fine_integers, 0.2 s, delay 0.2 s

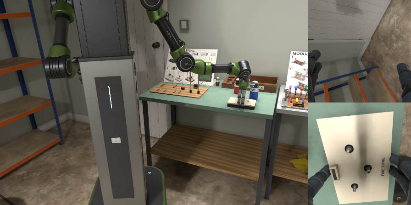R 164 -753 772, -1 1 -100, -89 45 1, 93, tips 0 -55 145, 12 55 146, -12 55 146. L 315 223 900, 87 0 -50, -50 0 -87, 126, tips 0 75 145, 12 -74 147, -12 -74 147. Base. Camera -1258 -238 1367, 93 3 -37, 1 -100 -6
16416,-75343,77187,16441,-26694,-213,9281,0,-5478,14489,1152,5517,14629,-1151,5510,14588,31528,22272,90040,-15836,15843,-9159,12610,0,7513,14546,1152,-7402,14657,-1151,-7402,14657,0,0,0

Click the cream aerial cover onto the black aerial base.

16411,-75305,77820,16483,-26750,-177,7795,0,-938,13767,1152,1640,14261,-1151,1543,14157,31551,22079,90114,-15824,15847,-9142,12610,0,7519,14543,1151,-7410,14652,-1151,-7410,14652,-6,-12,1
